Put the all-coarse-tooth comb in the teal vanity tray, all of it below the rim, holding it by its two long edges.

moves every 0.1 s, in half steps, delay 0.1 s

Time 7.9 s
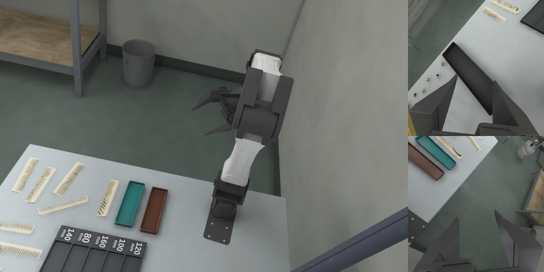C542 R516669439441581499442458570075 L448676261446581524581542541075

hold
R493500494506492501500
R479498485515480506500
R463498471524468510500
R450498460530456511500
R436500448536446512500
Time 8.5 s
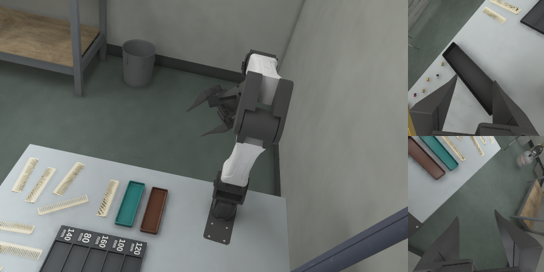C542 R511669435439579499432448553075 L448676261446581524581542541075

R425502442542438516500
R419506434544434516500
R417508434544436514500
R417510432544436514500
R417514430546432515500
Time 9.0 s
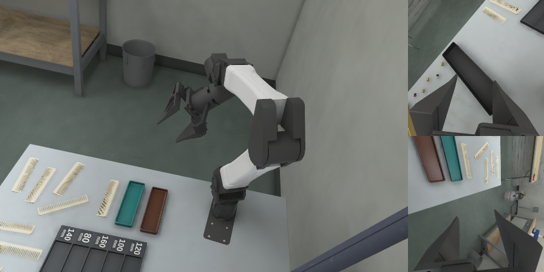C542 R493670422433574494426433492075 L448676261446581524581542541075

R419524430544432512500
R421532433543432510500
R420532437545434510500
R414526444546434513500
R420526447548434515500
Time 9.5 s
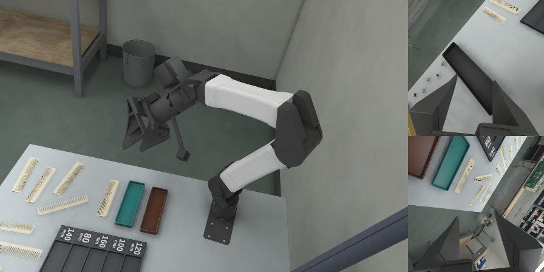C542 R474676408432572482455441433075 L448676261446581524581542541075

R423530450548434515477
R427528453548434515500
R428528455547434517500
R434528458547434517500
R441532464547434517500
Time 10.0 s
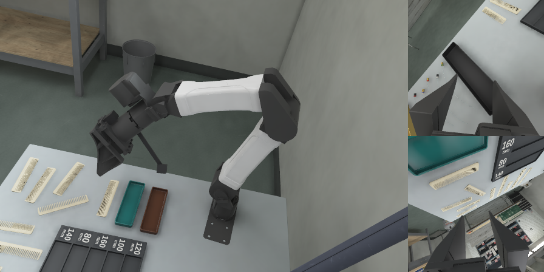C542 R460683397437573473501466406052 L448676261446581524581542541075

R451530472544440516500
R461526481538448513500
R470518487530458511500
R475512492523468509500
R487514495513482505500
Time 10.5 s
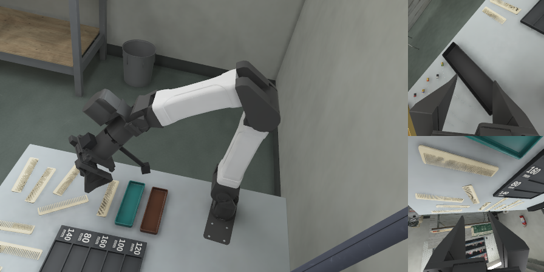C542 R453690391444576469545497411052 L448676261446581524581542541075

R495520495506494499500
R499518496502500498500
R501516496
hold
hold
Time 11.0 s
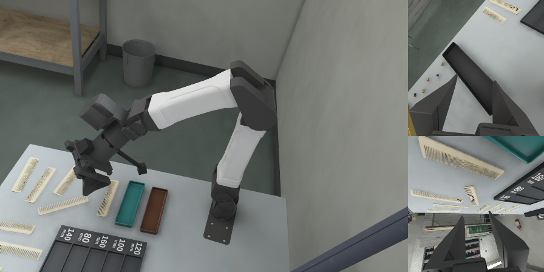C542 R452692391444577469548500412052 L448676261446581524581542541075

R502512498500500498490
R489512495
R473514492500502500500
R458520486
R446522484500502500500
R442526485500500500500
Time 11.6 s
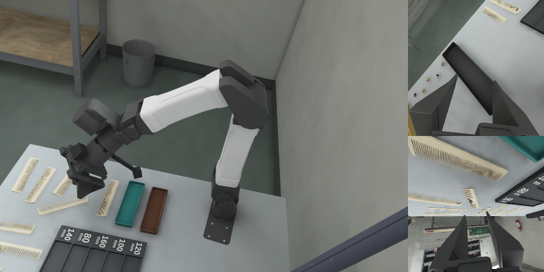C542 R448696389445578469547498412042 L448676261446581524581542541075

R446532486498500498500
R458538486497502495500
R471542485495502495500
R489542487497500495500
R502538492497500495500
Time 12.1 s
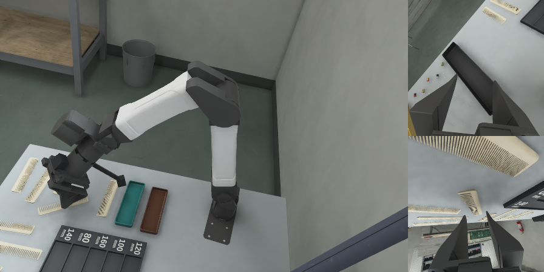C542 R440705387449579468547495412042 L448676261446581524581542541075

R504530493499500496500
R506526493
R508528494
R510534492499500496492
R526550496499500487500
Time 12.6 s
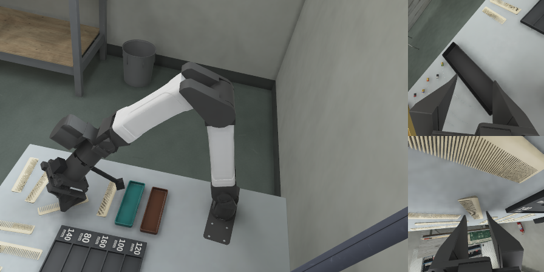C542 R439707387448579468547495412034 L448676261446581524581542541075

R544562496501500480500
R548566497499500477487
hold
R553564492498498475495
hold
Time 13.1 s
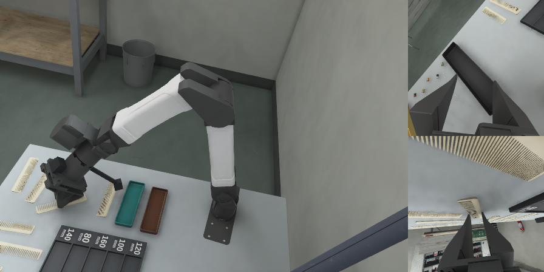C542 R438707387446578468547497412024 L448676261446581524581542541075

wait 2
R536526496500500482500
R519488498500498492500
R511456507498494498500
R504430511499488506500
R502418511497478512500
R510424509497470512500
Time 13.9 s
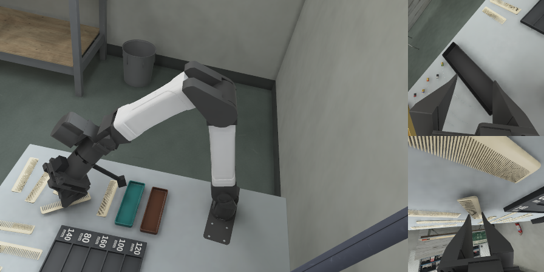C542 R441702388450579466551495414024 L448676261446581524581542541075

R525442508498462510500
R536458504497460505500
R544468504497460503500
R550470505497460503500
R558474505495460503500
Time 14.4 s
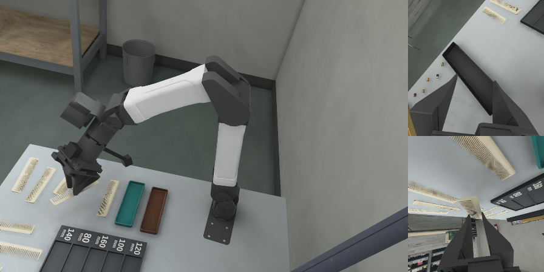C542 R450694389461577451574495433024 L448676261446581524581542541075

R564478506495460503500
R570482506495460503500
R574486507496460501500
R583492507494460501500
R587498507494460499500
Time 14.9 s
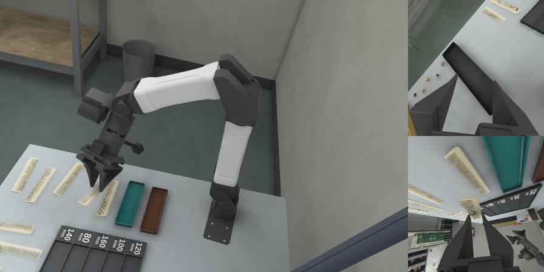C542 R463691391476576440590494458024 L448676261446581524581542541075

R582502510496464499500
R573506511498468500500
R559512509498474502500
R546520506500480502500
R525528506500490500500
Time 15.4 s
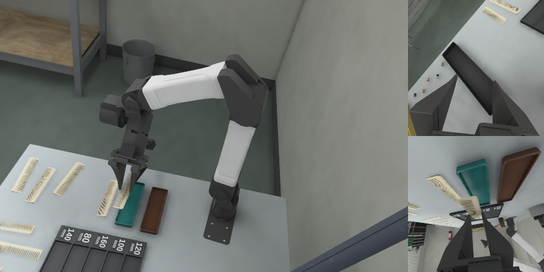C542 R481693393496575434599493486024 L448676261446581524581542541075

R509534504
R501530504
R503524505
hold
hold
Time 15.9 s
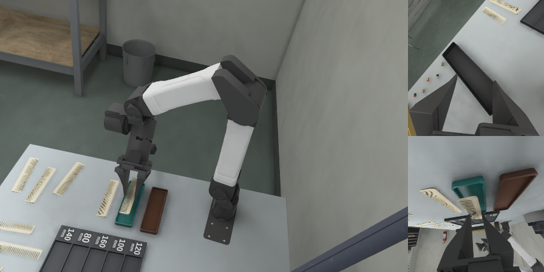C542 R483698393498575434599493489024 L448676261446581524581542541075

hold
R505514495501500496500
R507520489499500494500
R507530487500500492500
R507534487502498492500
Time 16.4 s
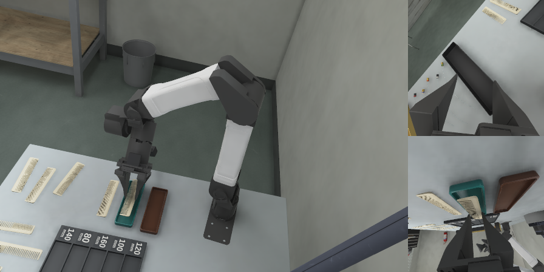C542 R483700392499575433599491488024 L448676261446581524581542541075

R507532489
R506526493
R505522497
R506520499
R509520498501500494500
R509520498
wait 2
R508518500501500494510
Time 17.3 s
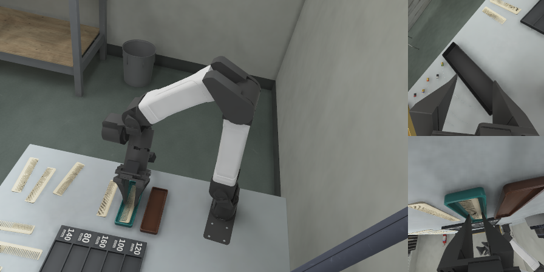C542 R483704391500575434599490489024 L448676261446581524581542541075

R506512499501500496504
R503496503502500498500
R499476504504500501500
R496454509503502503500
R490440516503506505500
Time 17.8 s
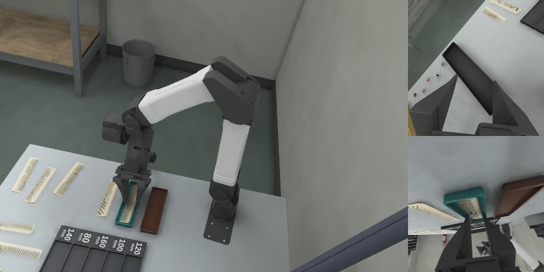C542 R484702391501575433599489489028 L448676261446581524581542541075

R493436515501516504500
R498438516500526502532
R509442516500534500500
R514444520500534500500
R517442524501526504500
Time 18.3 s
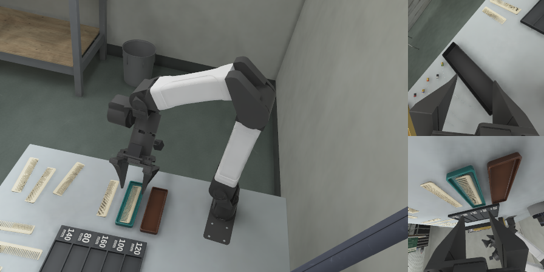C542 R484691394491575435596490475060 L448676261446581524581542541075

R519446527501516506500
R512460519
hold
hold
hold
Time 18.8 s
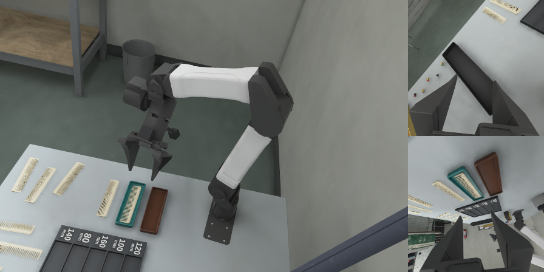C542 R488682398483576437593491464060 L448676261446581524581542541075

R496490501
hold
hold
hold
hold
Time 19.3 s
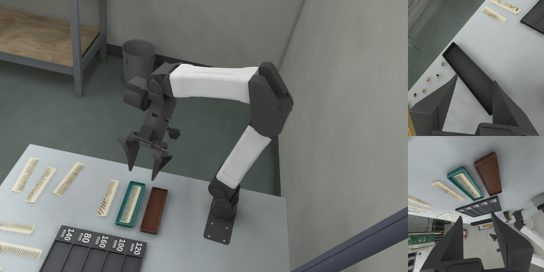C542 R488682398483576437593491464060 L448676261446581524581542541075

hold
hold
hold
hold
hold
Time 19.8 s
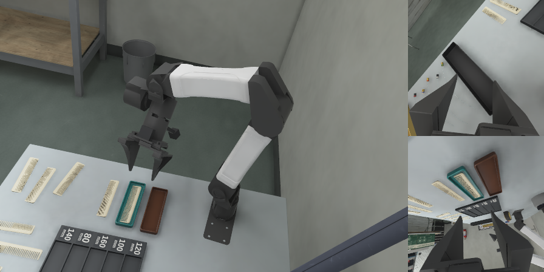C542 R488682398483576437593491464060 L448676261446581524581542541075

done
